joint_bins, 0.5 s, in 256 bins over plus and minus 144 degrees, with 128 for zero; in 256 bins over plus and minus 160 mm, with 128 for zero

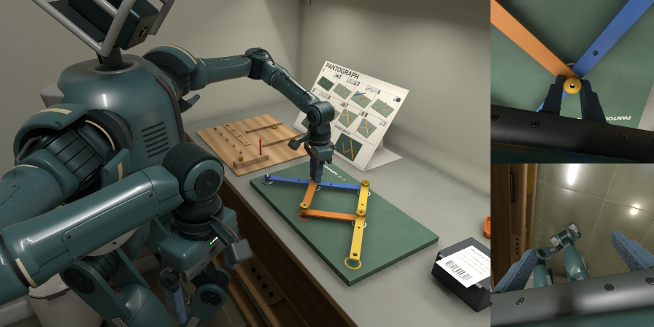R joints 127 81 -115 132 -77 95 -106, 311 -312 231, -1 0 -100, -38 -92 0, 110. L joints 83 57 -100 101 83 -75 -111, 454 288 62, 0 0 -100, -41 91 0, 24. Torso joints 399. Base. Camera 466 -663 676, -20 83 -52, 97 22 -3

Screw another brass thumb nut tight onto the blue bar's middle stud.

128 128 128 128 128 128 128 255 128 128 128 128 128 128 127 81 128 128 128 128
